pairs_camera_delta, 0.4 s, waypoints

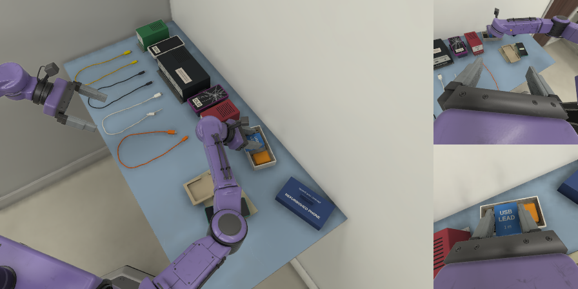R 132 -21 1126, 75 12 65, 30 81 -50, 52. L -331 -90 879, 86 33 39, -8 84 -53, 94. Base. Camera 1023, 0 -52 -85

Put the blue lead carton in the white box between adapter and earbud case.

R: position x=+16 y=+6 z=+21 rotation rx=+0.0 ry=+0.0 rz=+0.0 grip=-1 | L: position x=+1 y=+0 z=-1 | base forward=+0 left=+0 turn_left=+0.0
